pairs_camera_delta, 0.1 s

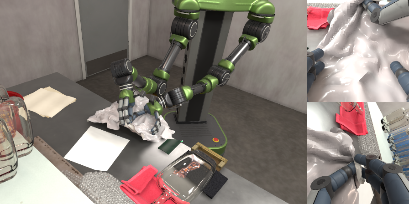R -107 77 873, 2 82 -57, -33 -54 -78, 0, tips 0 -4 145, 12 3 146, -12 2 147. L -52 108 976, -47 68 -57, -87 -25 43, 108, tips 0 63 145, 12 -62 147, -12 -63 147. Camera 1403, 7 -83 -55

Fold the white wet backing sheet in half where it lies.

R: position x=+10 y=+1 z=+0 rotation rx=-1.2 ry=-4.3 rz=-2.8 thumb thumb_x=+0 thumb_y=+22 thumb_z=-12 index index_x=+0 index_y=-15 index_z=-8 middle middle_x=+0 middle_y=-18 middle_z=-10 | L: position x=+2 y=-1 z=+8 rotation rx=+0.5 ry=-5.0 rz=-3.7 grip=+1 thumb thumb_x=+0 thumb_y=+1 thumb_z=+0 index index_x=+0 index_y=+1 index_z=+0 middle middle_x=+0 middle_y=+0 middle_z=+0
